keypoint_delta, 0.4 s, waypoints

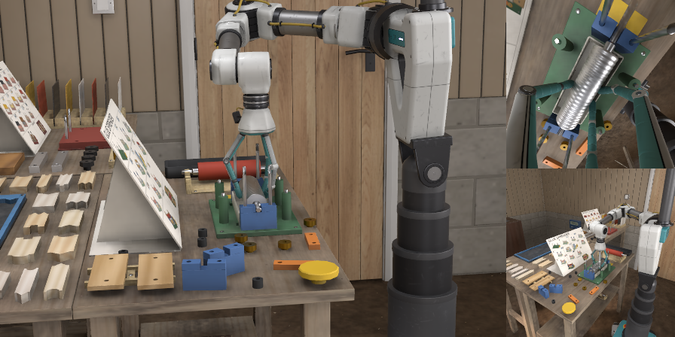R 0 527 1904, 0 100 -1, 100 0 9, 43, tips 0 -43 199, 16 13 197, -16 14 198. Base. Camera 588, -1 24 97, 100 2 0

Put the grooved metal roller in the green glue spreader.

R501500499494500501503501502t500497500i503501500m498501500 B500499500
